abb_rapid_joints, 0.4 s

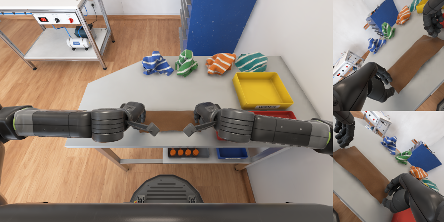R joints 54 49 -76 141 25 -88 73, 343 -125 55, 1 -1 -100, 98 19 1, 15, tips 15 32 124, 21 61 126, 4 61 125, -13 62 122, -27 64 109. L joints 64 44 -87 139 26 -89 81, 344 101 56, 1 1 -100, -98 20 -1, 15, tips 15 -32 124, 21 -61 125, 4 -62 126, -13 -62 122, -28 -64 109. Torso joints 278. Base. Head 0 55. Camera 88 0 553, 53 0 -85, 0 -100 0
T_ROB_R: MoveAbsJ [54.0,49.0,-76.5,141.0,24.6,-88.4,73.3], vmax, fine, tool0;
T_ROB_R: g_MoveTo 14.6;
T_ROB_R: Set_thumb [15.1,31.9,124.2];
T_ROB_R: Set_index [21.3,61.5,125.7];
T_ROB_R: Set_middle [4.2,61.3,125.4];
T_ROB_R: Set_ring [-12.6,61.8,121.8];
T_ROB_R: Set_little [-27.1,63.9,108.9];
T_ROB_L: MoveAbsJ [64.3,44.3,-87.4,139.5,25.9,-88.9,81.3], vmax, fine, tool0;
T_ROB_L: g_MoveTo 14.7;
T_ROB_L: Set_thumb [15.4,-31.9,124.0];
T_ROB_L: Set_index [21.2,-61.3,125.5];
T_ROB_L: Set_middle [4.1,-61.8,125.5];
T_ROB_L: Set_ring [-12.7,-62.1,121.9];
T_ROB_L: Set_little [-27.5,-64.0,109.0];
Set_torso [277.6];
Set_base [0.0,0.0,0.0];
Set_head [0.1,55.0];

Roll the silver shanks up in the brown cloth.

T_ROB_R: MoveAbsJ [60.1,55.1,-73.8,138.3,38.3,-79.9,63.3], vmax, fine, tool0;
T_ROB_R: g_MoveTo 14.4;
T_ROB_R: Set_thumb [15.0,31.4,124.3];
T_ROB_R: Set_index [20.6,61.7,125.6];
T_ROB_R: Set_middle [4.2,61.7,125.6];
T_ROB_R: Set_ring [-12.6,62.3,121.8];
T_ROB_R: Set_little [-27.0,64.0,108.9];
T_ROB_L: MoveAbsJ [69.1,51.1,-84.0,137.4,37.8,-79.7,70.1], vmax, fine, tool0;
T_ROB_L: g_MoveTo 14.8;
T_ROB_L: Set_thumb [15.3,-32.1,124.0];
T_ROB_L: Set_index [20.9,-61.9,124.9];
T_ROB_L: Set_middle [4.1,-61.7,125.1];
T_ROB_L: Set_ring [-12.7,-62.2,121.9];
T_ROB_L: Set_little [-27.5,-64.1,109.0];
Set_base [-0.1,0.0,0.0];
Set_head [0.1,54.9];
